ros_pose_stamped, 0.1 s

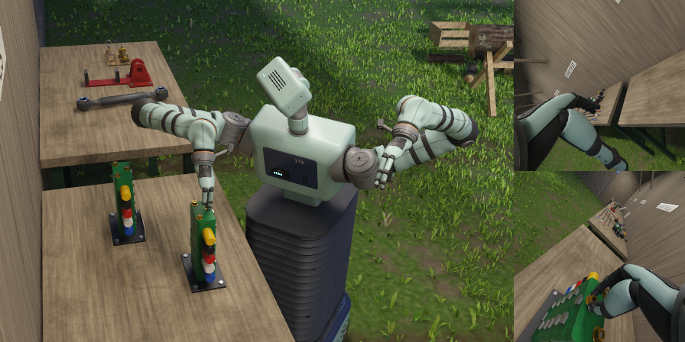R 521 -84 236, 1 -1 -100, 85 52 1, 2, tips 11 28 105, 16 48 106, 6 38 58. L 421 363 399, 33 0 -94, -94 0 -33, 81, tips 13 11 103, 20 -88 105, 5 -90 105. Base. Camera 1702 627 1157, -78 -37 -51, -45 89 4
right_pose: {position: {x: 0.5208, y: -0.0839, z: 0.2358}, orientation: {x: 0.488, y: 0.873, z: 0.000, w: 0.006}}
right_gripper: {position: 0.0020}
right_thumb: {thumb_x: 0.0106, thumb_y: 0.0282, thumb_z: 0.1049}
right_index: {index_x: 0.0162, index_y: 0.0476, index_z: 0.1055}
right_middle: {middle_x: 0.0055, middle_y: 0.0380, middle_z: 0.0576}
left_pose: {position: {x: 0.4210, y: 0.3630, z: 0.3994}, orientation: {x: -0.696, y: 0.698, z: -0.117, w: 0.119}}
left_gripper: {position: 0.0806}
left_thumb: {thumb_x: 0.0128, thumb_y: 0.0107, thumb_z: 0.1032}
left_index: {index_x: 0.0199, index_y: -0.0877, index_z: 0.1048}
left_middle: {middle_x: 0.0051, middle_y: -0.0897, middle_z: 0.1054}
base: {forward: 0.0000, left: 0.0000, turn_left: 0.000}

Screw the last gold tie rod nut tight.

right_pose: {position: {x: 0.5207, y: -0.0841, z: 0.2350}, orientation: {x: 0.489, y: 0.872, z: -0.001, w: 0.006}}
right_gripper: {position: 0.0000}
right_thumb: {thumb_x: 0.0158, thumb_y: 0.0343, thumb_z: 0.1019}
right_index: {index_x: 0.0143, index_y: 0.0426, index_z: 0.1030}
right_middle: {middle_x: 0.0055, middle_y: 0.0379, middle_z: 0.0573}
left_pose: {position: {x: 0.4210, y: 0.3628, z: 0.3995}, orientation: {x: -0.696, y: 0.698, z: -0.116, w: 0.120}}
left_thumb: {thumb_x: 0.0131, thumb_y: 0.0108, thumb_z: 0.1032}
left_index: {index_x: 0.0204, index_y: -0.0894, index_z: 0.1039}
left_middle: {middle_x: 0.0051, middle_y: -0.0899, middle_z: 0.1054}
base: {forward: 0.0000, left: -0.0001, turn_left: 0.000}
